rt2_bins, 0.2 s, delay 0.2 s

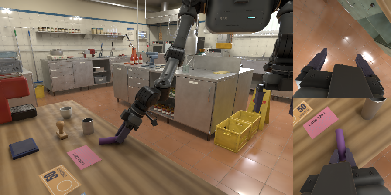R 598 -462 21, 29 -49 -82, -86 -52 0, 24. L 528 84 183, 0 0 -100, 0 -100 0, 94. Base. Camera 1170 -174 392, -91 -27 -30, -29 96 1

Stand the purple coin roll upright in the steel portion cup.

0 126 123 157 142 119 113 255 128 128 128 128 128 128 0 128 128 128
